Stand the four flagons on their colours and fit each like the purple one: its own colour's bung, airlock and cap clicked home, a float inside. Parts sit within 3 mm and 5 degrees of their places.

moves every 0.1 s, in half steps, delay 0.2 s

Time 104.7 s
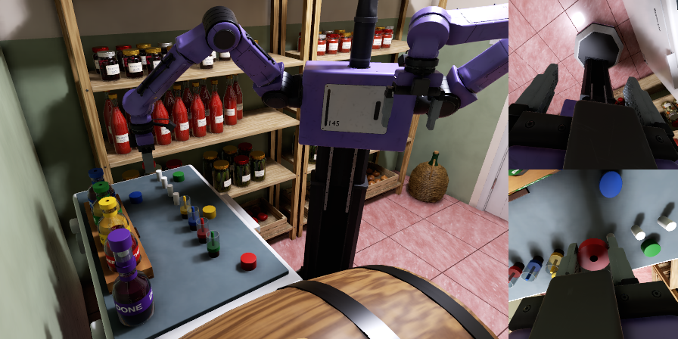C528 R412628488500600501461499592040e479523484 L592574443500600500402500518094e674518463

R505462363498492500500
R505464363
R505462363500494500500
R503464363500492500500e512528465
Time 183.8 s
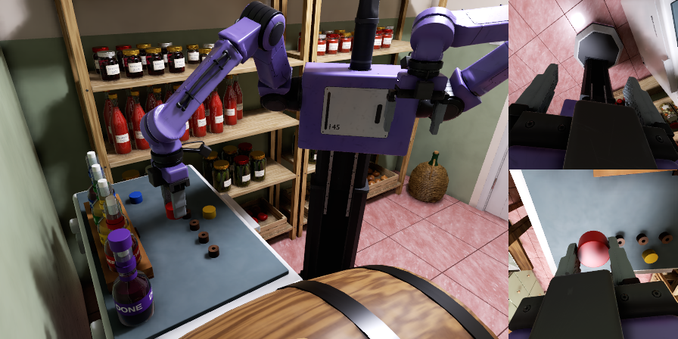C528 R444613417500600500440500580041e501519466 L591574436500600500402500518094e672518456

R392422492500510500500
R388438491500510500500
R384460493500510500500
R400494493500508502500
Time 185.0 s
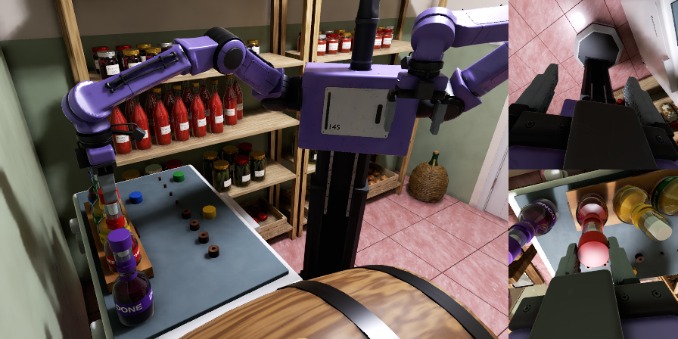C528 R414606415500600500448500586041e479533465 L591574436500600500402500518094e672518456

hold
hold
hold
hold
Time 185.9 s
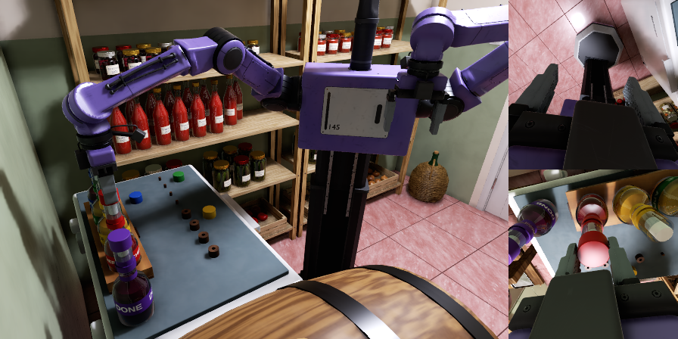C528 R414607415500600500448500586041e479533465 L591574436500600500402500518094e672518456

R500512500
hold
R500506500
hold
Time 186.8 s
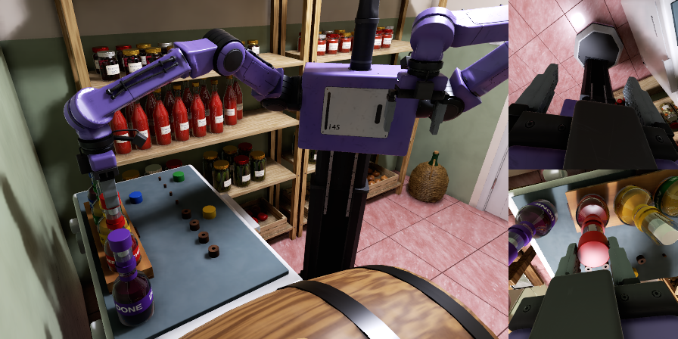C528 R415609414500600500448500586041e479534464 L591574436500600500402500518094e672518456

R500536502
hold
R498536500
hold
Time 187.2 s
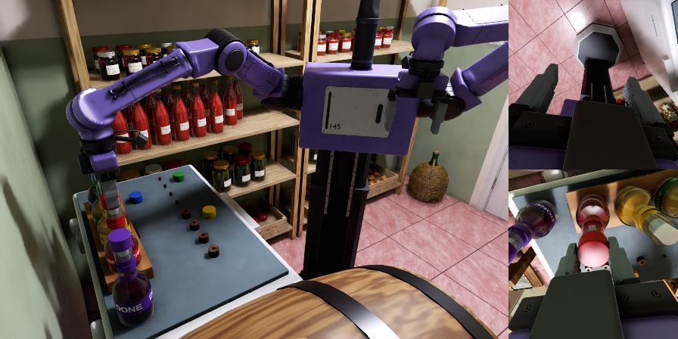C528 R415610415498600499448500586041e479534464 L592574437500600500402500518094e672518456

hold
hold
R498516502
R498498502
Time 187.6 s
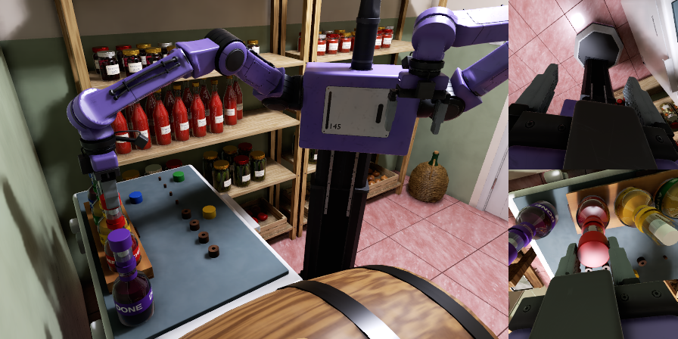C528 R415610414498600499448500586041e479534464 L592574437500600500402500518094e672518456

R498494500
hold
R502494502
hold
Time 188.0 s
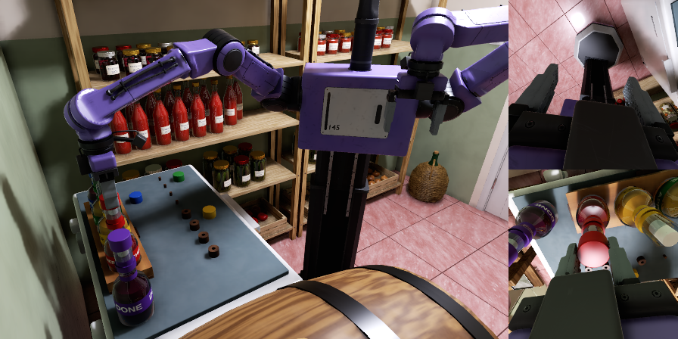C528 R414610414500600500448500586041e479534465 L590575436500600500402500518094e672518456

hold
hold
hold
hold
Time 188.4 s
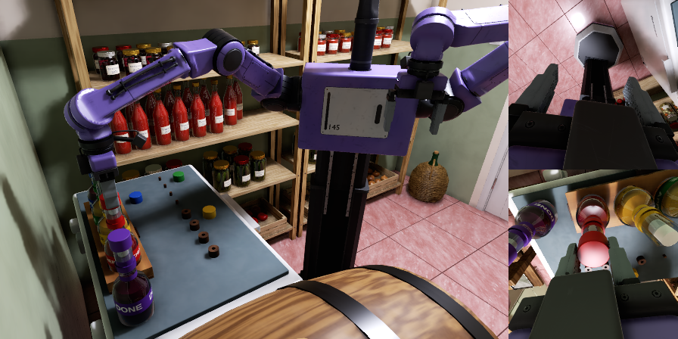C528 R414610414500600500448500586041e479534465 L591574436500600500402500518094e672518456

R502494502500500500518
hold
hold
R502500500
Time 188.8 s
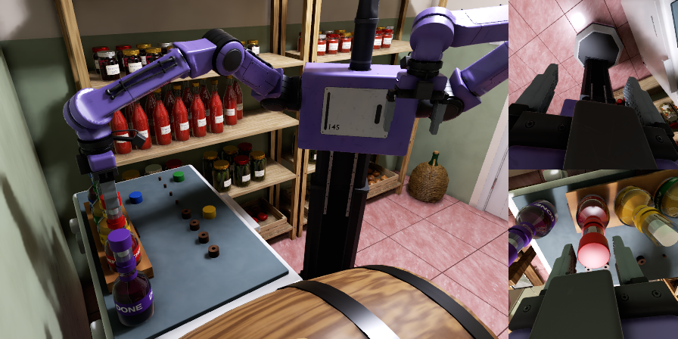C528 R414609415500600500448500586059e479533465 L591574436500600500402500518094e672518456

R500498500
R500480500
R502456502
R512428514e520464515
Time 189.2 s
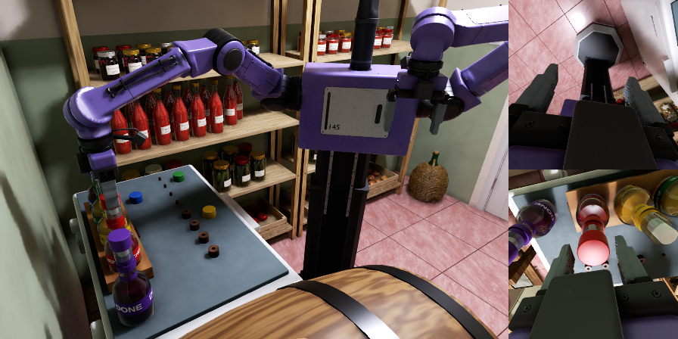C528 R414607415500600500448500586059e479533465 L591574436500600500402500518094e672518456

R525420533e535444524
R545450560
R562496581
R568542592
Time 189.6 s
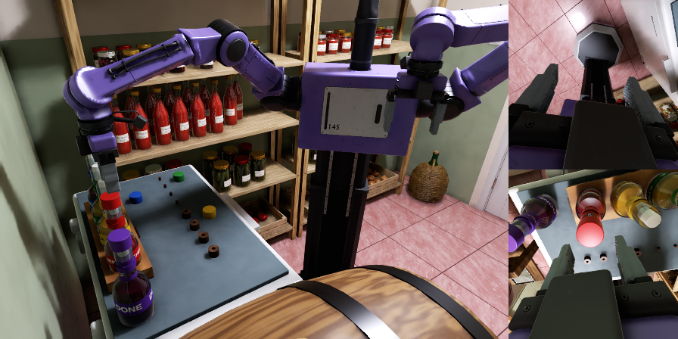C528 R418597419500600500448500586059e484525468 L591574436500600500402500518094e672518456

R568568590
R562582587
R561586583
R561586583
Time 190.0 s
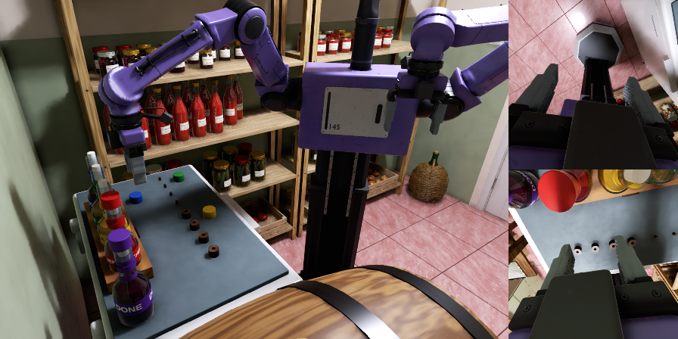C528 R429606434500600499448500586059e494515474 L591574436500600500402500518094e672518456

R561586583e522486512
R563584583e514490511
R561586583e505492509
R562584581e492494513
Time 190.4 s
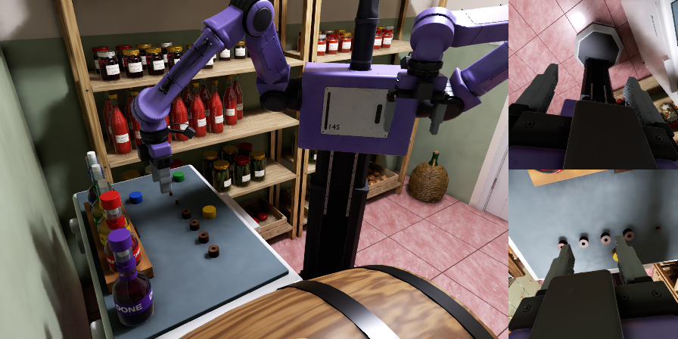C528 R440622449500600500448500586059e498512476 L591574436500600500402500518094e672518456

R561586583e482498513
R561586583
R561586583
R562586581
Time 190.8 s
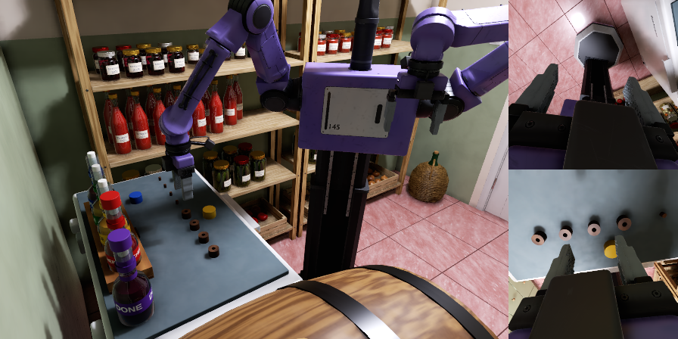C528 R449635462500600500448500586059e495511479 L591574436500600500402500518094e672518456

R558584577
R547578560
R530564541
R515542521
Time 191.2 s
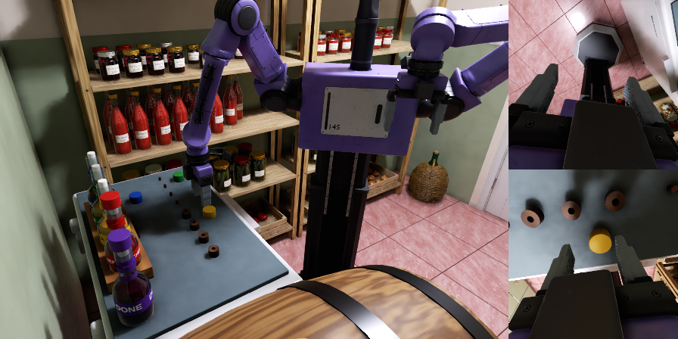C528 R459649474500600500448500586059e484514482 L591574436500600500402500518094e672518456

hold
hold
hold
hold
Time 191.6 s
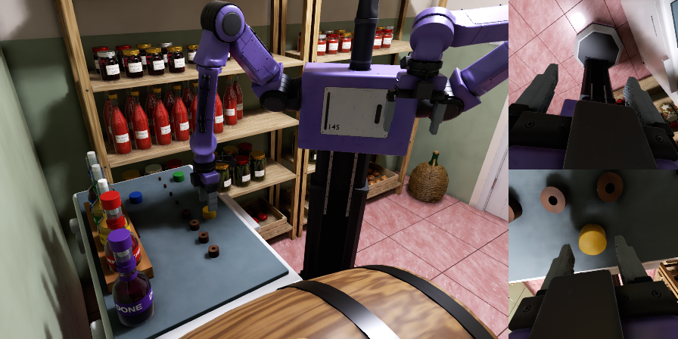C528 R461655477500600500448500586059e479518483 L591574436500600500402500518094e672518456

R500514500
R500528500
R500542500
R500542500500500500492
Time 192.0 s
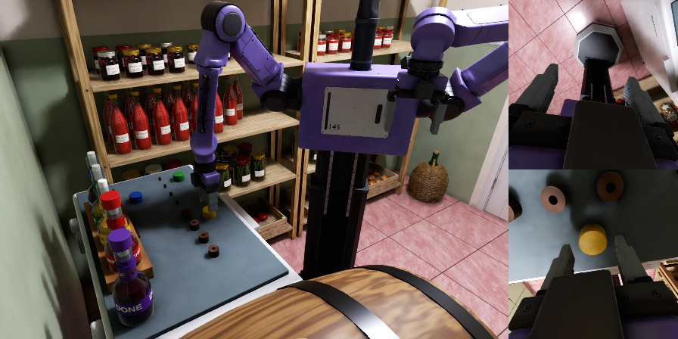C528 R461657477500600500448500586059e477519483 L591574436500600500402500518094e672518456

R500532500
R502518500
hold
R502502500
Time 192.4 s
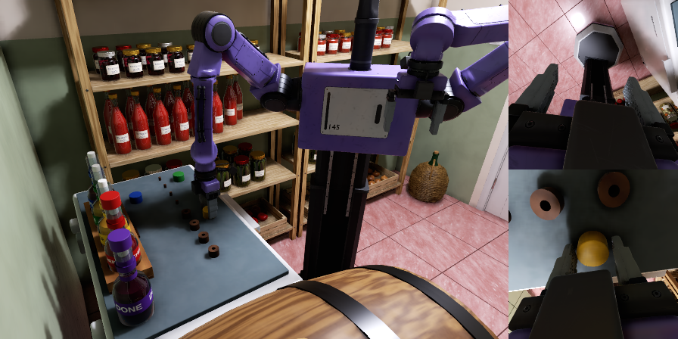C528 R461662477500600500448500586051e472524482 L591574436500600500402500518094e672518456

hold
R500500500500500500469
hold
hold
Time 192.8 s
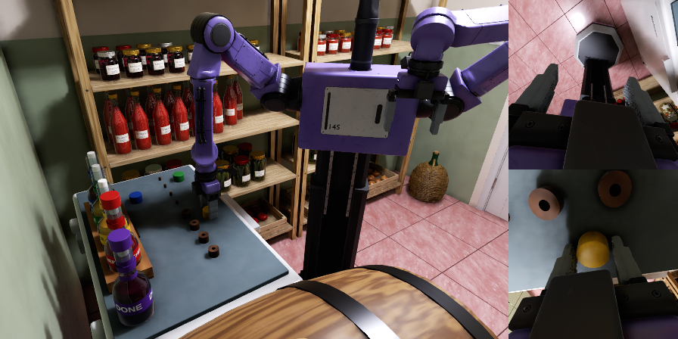C528 R461662477500600500448500586049e472524482 L591574436500600500402500518094e672518456

R500500500
R500496500
R498476500
R494450497
R478422484
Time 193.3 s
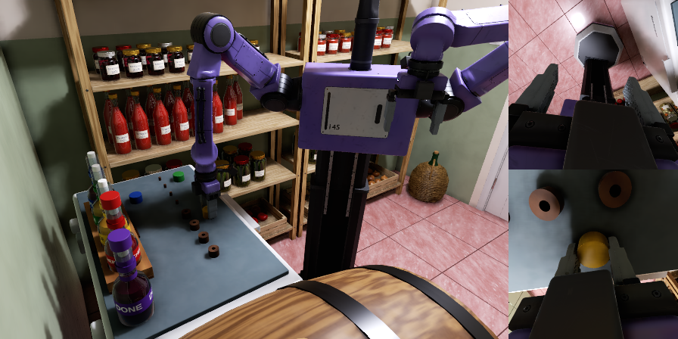C528 R461661477500600500448500586042e472524482 L591574436500600500402500518094e672518456

R460402471
R439396455
R424400445
R415406439
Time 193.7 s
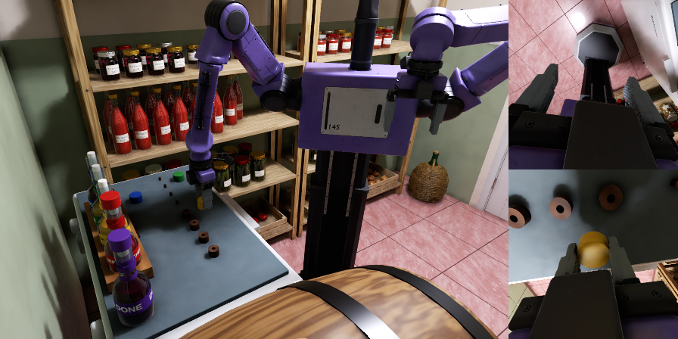C528 R454645472500600500448500586042e485514482 L591574436500600500402500518094e672518456

R411408439
R411408441
R413408441e508502487
R415408439e498506488
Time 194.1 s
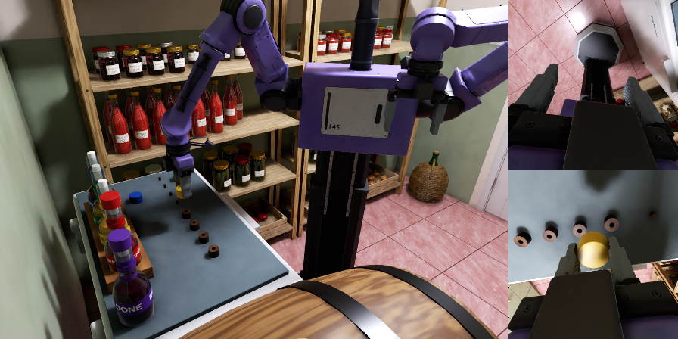C528 R441631463500600500448500586042e492512480 L591574436500600500402500518094e672518456

R415408439e490510488
R413408439
R413408439
R411412439
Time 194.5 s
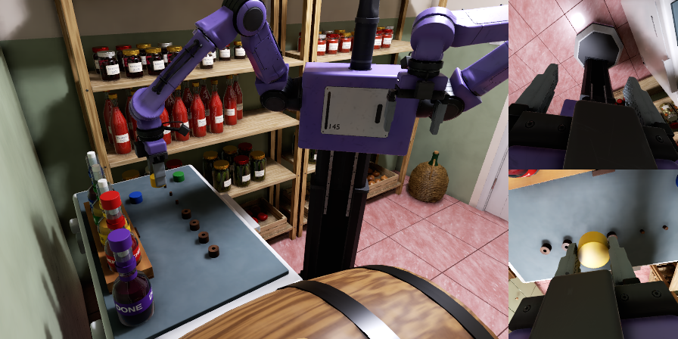C528 R427615453500600500448500586042e491513478 L591574436500600500402500518094e672518456

R409418436
R404438433
R404464431
R426506447
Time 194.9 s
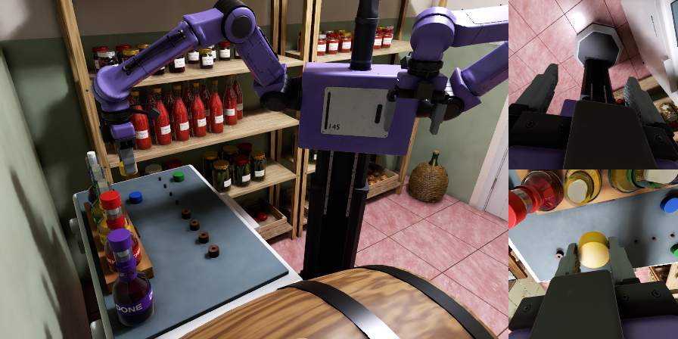C528 R412601442500600500448500586042e483519477 L591574436500600500402500518094e673518456

R453538468
R482544487
R497532495
R502514500
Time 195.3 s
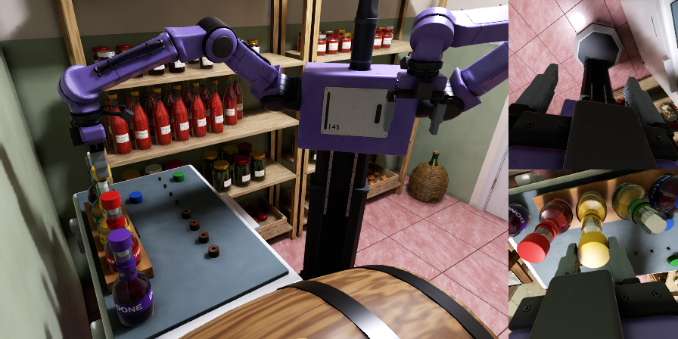C528 R401604435500600501448500586042e473529474 L590574436500600500402500518094e672518456

R502508500
hold
hold
hold
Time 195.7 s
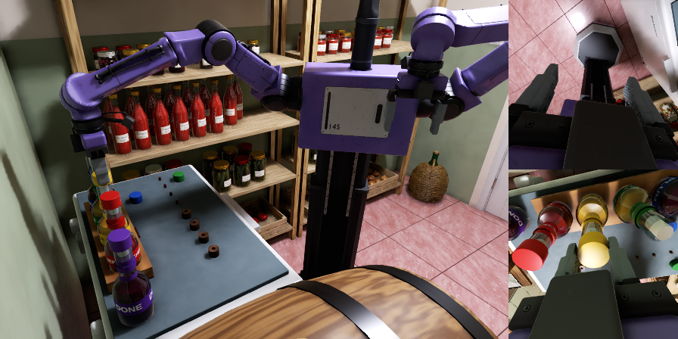C528 R402606435500600500448500586042e473529473 L591574436500600500402500518094e672518456

hold
hold
hold
hold
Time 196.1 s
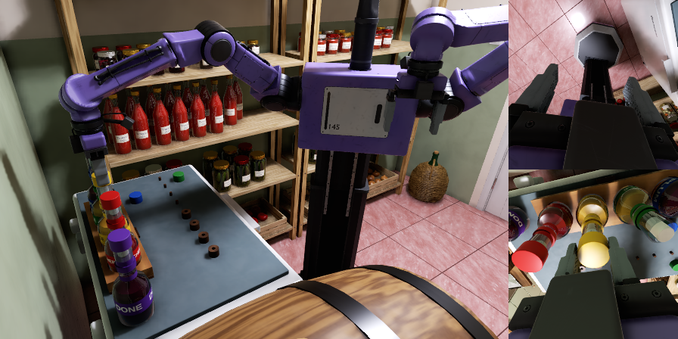C528 R401607435500600500448500586042e473529473 L591574436500600500402500518094e672518456

R500502500
R502504498
R502506498
R502508498
R500510500
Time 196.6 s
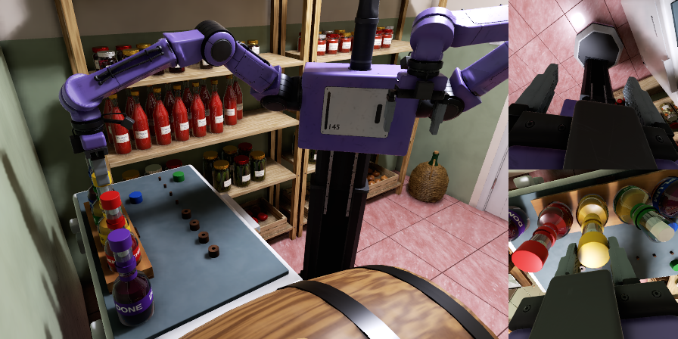C528 R402607435500600500448500586042e473530473 L591574436500600500402500518094e672518456

R500512502
R500510502
hold
hold
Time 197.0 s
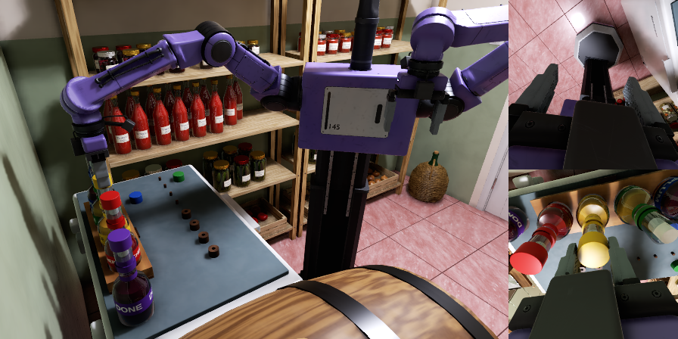C528 R402609435500600500448500586042e473530473 L591574436500600500402500518094e672518456

hold
R500510500
R500520500
R500528500
R500536500
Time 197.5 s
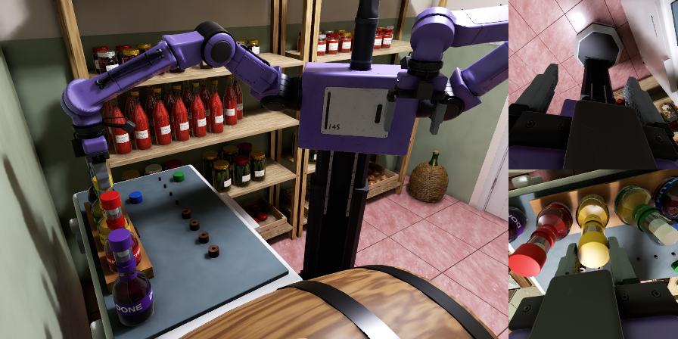C528 R402609435500600500448500586042e473530473 L591574436500600500402500518094e672518456

R500538500
hold
hold
hold
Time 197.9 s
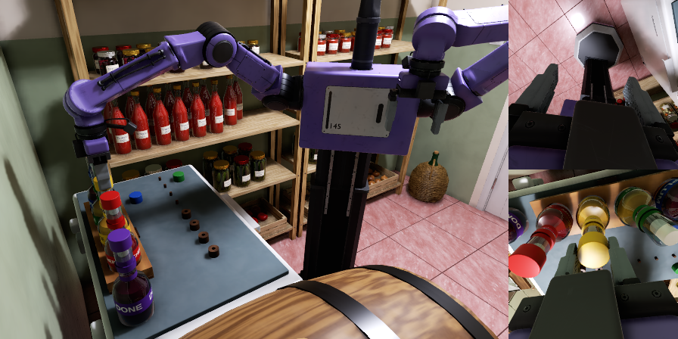C528 R402610435498600499448500585042e473531472 L592574437499600500402500518094e672518456

R498514502
R498498502
R498494502
hold
hold
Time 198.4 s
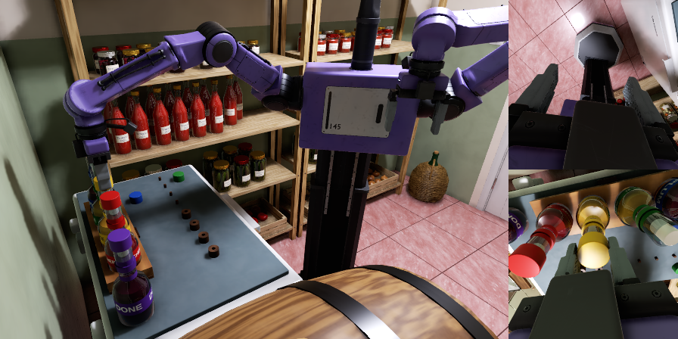C528 R402610435499600500448500586042e473530473 L591575436500600500402500518094e672518456

hold
hold
R502494500
R502494500500500500517
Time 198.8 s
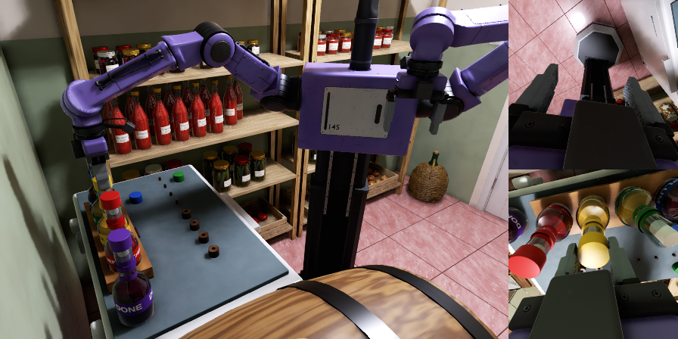C528 R402610435500600500448500586042e473530473 L591574436500600500402500518094e672518456

hold
R504494501500500500500
hold
R500498500
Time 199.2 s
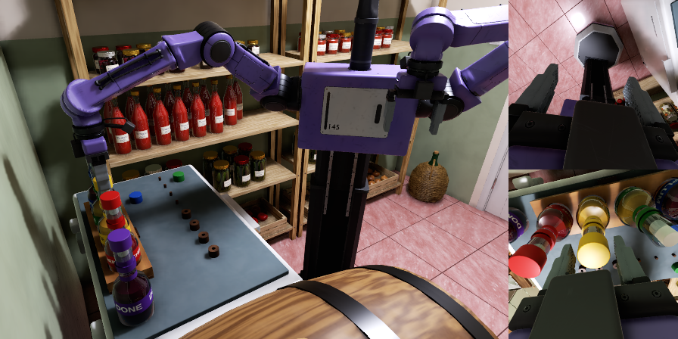C528 R402609435500600499448500586059e473530473 L591574436500600500402500518094e672518456

R498478500
R497452504e507488505
R497422520500502500500
R497412542500504500500
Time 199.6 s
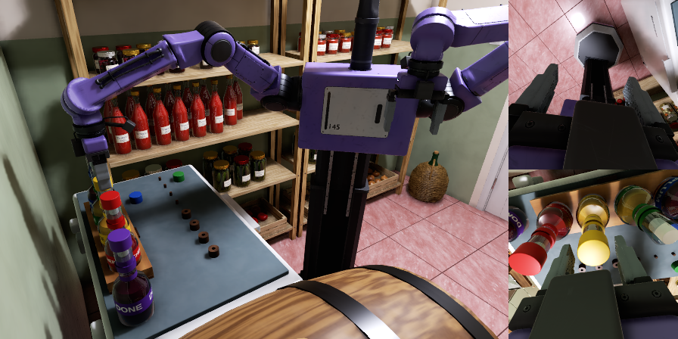C528 R401606435500600500448500586059e473529474 L591574436500600500402500518094e672518456

R493438578500506500500
R488484608500508500500
R484532621500510498500
R482564619500510498500
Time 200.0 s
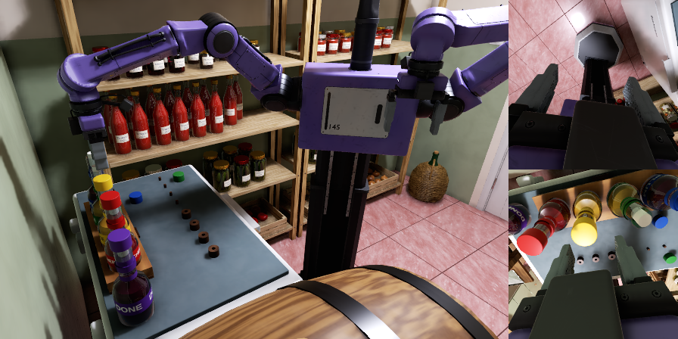C528 R401595443500600500450500587059e475522480 L591574436500600500402500518094e672518456

R484586607502508500500
R488600597502508500500
R491606590e472518512
R491608588500506500500
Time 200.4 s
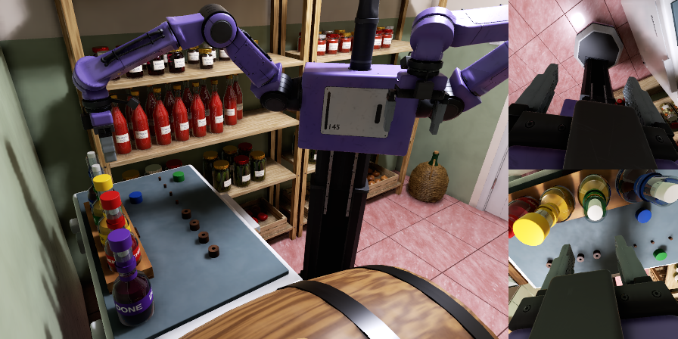C528 R398605462500600499455501589059e473521485 L591574436500600500402500518094e672518456

R490606587500506500500
R488608587500508500500
R487608589500508500500
R490608587500508502500
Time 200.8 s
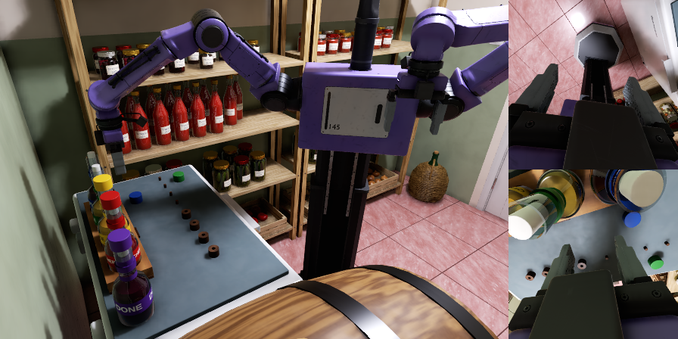C528 R397624477501600500458501591059e466526488 L591574436500600500402500518094e672518456

R490608587500506502500
R490606582502506502500
R493594566
R495576544502504500500
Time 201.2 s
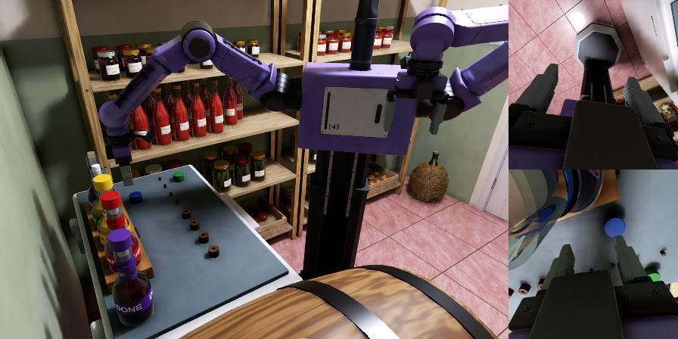C528 R395642492500600499462501593059e457534494 L591574436500600500402500518094e672518456

R498548522
hold
hold
hold
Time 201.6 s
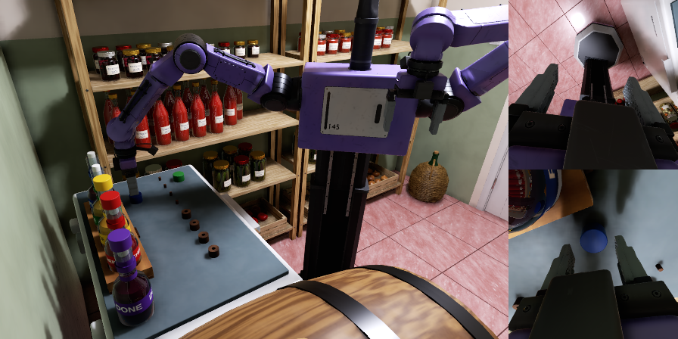C528 R394654500500600500464500593059e453540497 L591574436500600500402500518094e672518456

hold
R500514498
R501528496
R501540496
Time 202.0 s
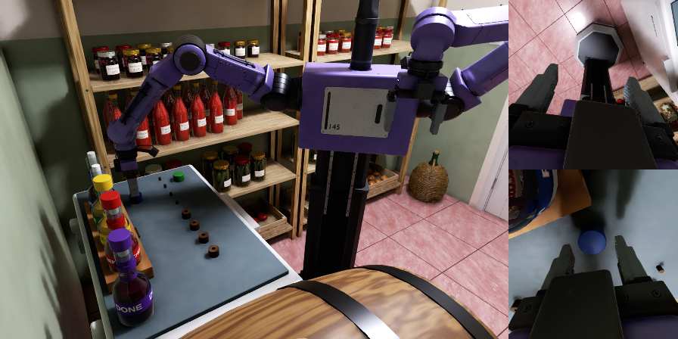C528 R394655500500600500464500593059e453540497 L591574436500600500402500518094e672518456

R500540498500500500492
R500530500
R500520500
R500508500
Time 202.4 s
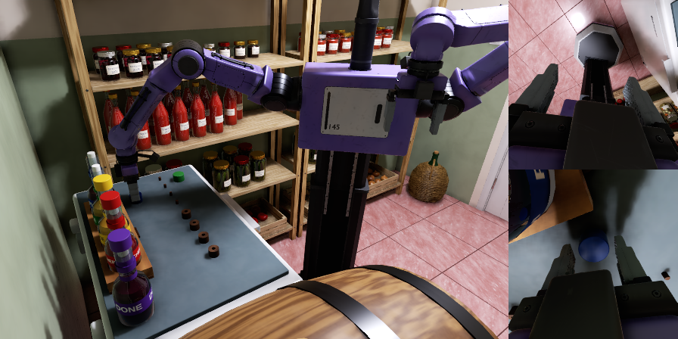C528 R394661499500600500464500593051e451545497 L591574436500600500402500518094e672518456

hold
hold
R500500500500500500469
hold
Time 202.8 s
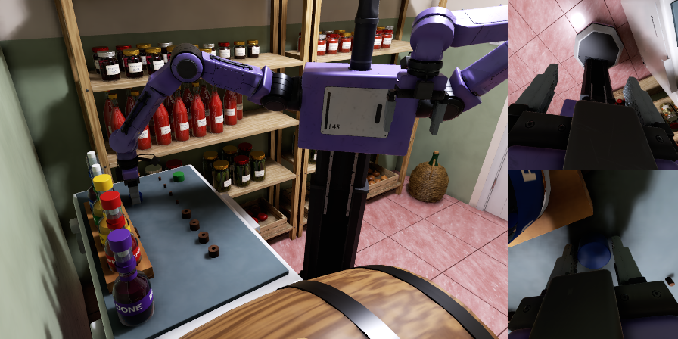C528 R394663499500600500464500593051e451546497 L591574436500600500402500518094e672518456

hold
hold
R500496500
R500476500
R498450498
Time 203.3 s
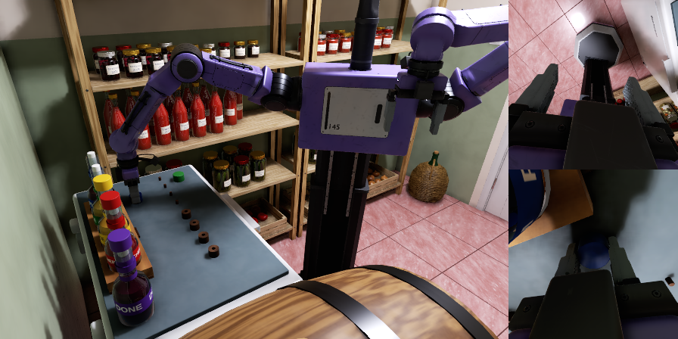C528 R394663499500600500464500593042e451546497 L591574436500600500402500518094e672518456

R495412493500498500500
R492386488
R487368482500496500500
R484366477500494500500
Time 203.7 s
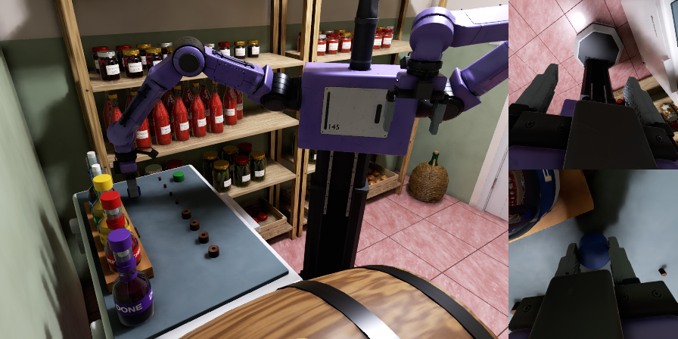C528 R393648498500600500463500593042e454538496 L591574436500600500402500518094e672518456

R478366472500494500500
R476366472500492500500
R475366469500492500500
R475366469500492500500e525472496
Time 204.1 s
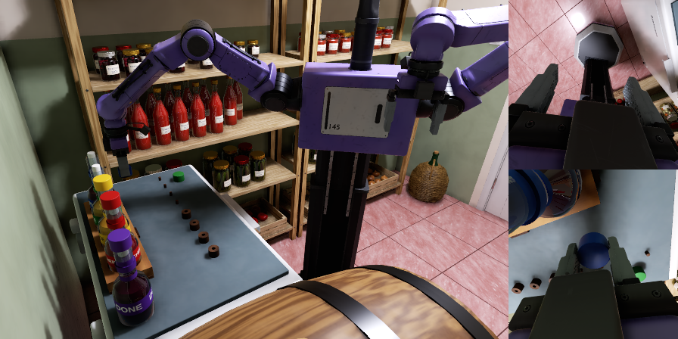C528 R390628494500600500460500592042e461528495 L591574436500600500402500518094e672518456

R473368465500492500500
R470376461500492498500
R455410440500488498500
R441454425500484500500
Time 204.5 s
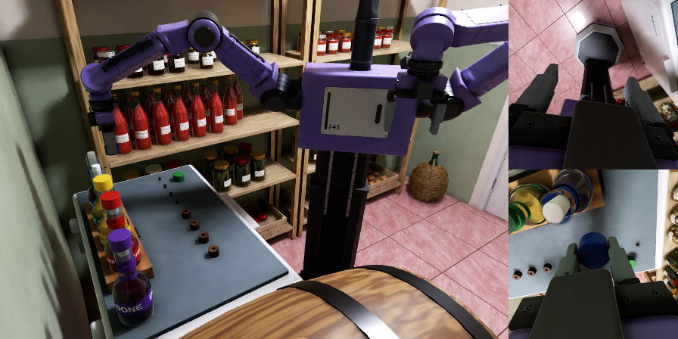C528 R385606488500600500456500590042e465524495 L591574436500600500402500518094e672518456

R446508434500486500500
R463542457500490500500
R483546481
R495532495498498502500
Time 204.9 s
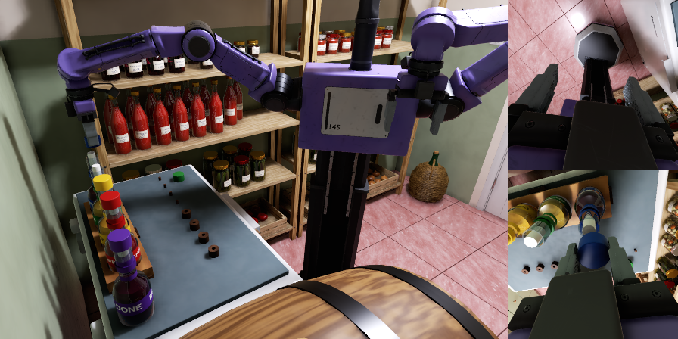C528 R377602478500600501449500586042e458533493 L591574436500600500402500518094e673518456

R502514500
R504508503
hold
hold
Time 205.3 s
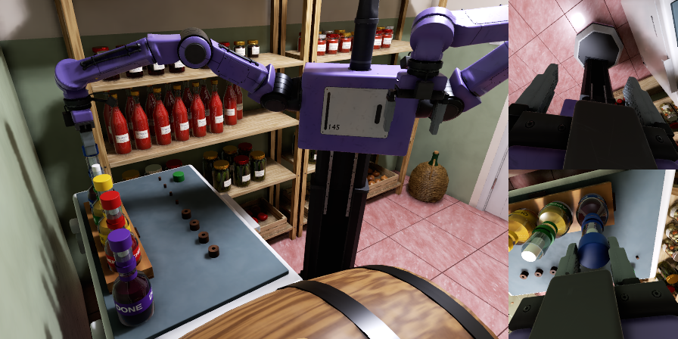C528 R377606477500600500448500586042e457535493 L591574436500600500402500518094e672518456

hold
hold
hold
hold
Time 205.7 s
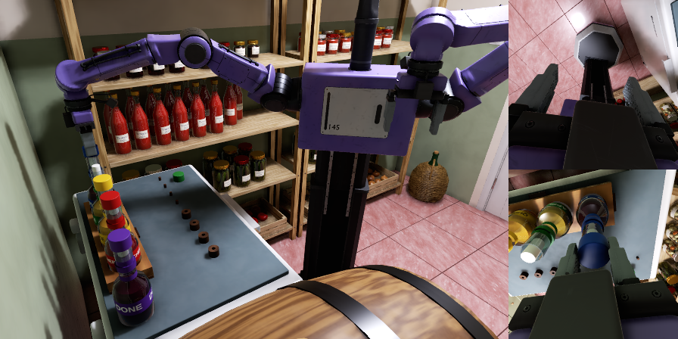C528 R376607477500600500448500586042e457535493 L591574436500600500402500518094e672518456

hold
R500502498
R500504498
R500506498
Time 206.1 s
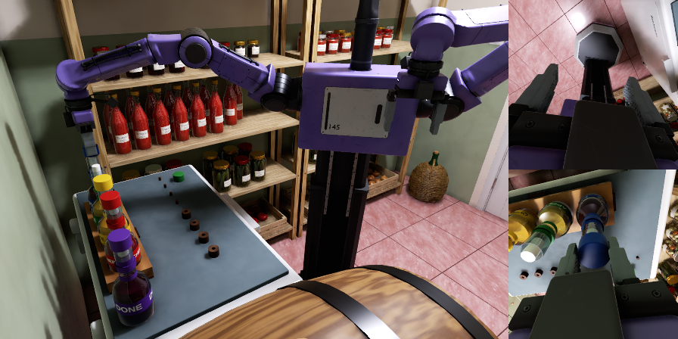C528 R376607477500600500448500586042e457535493 L591574436500600500402500518094e672518456

R500508500
R500510500
R500512500
R500510500
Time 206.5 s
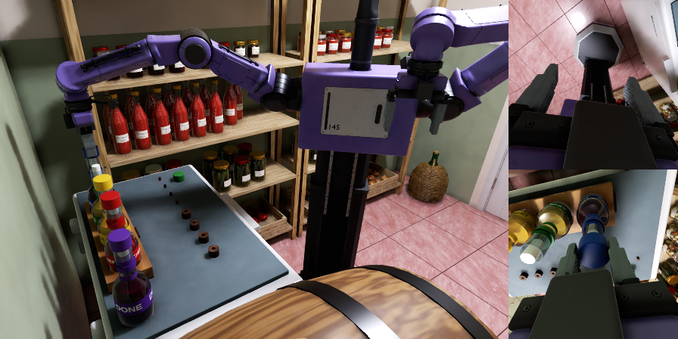C528 R376608477500600500448500586042e457535493 L591574436500600500402500518094e672518456

hold
hold
hold
hold
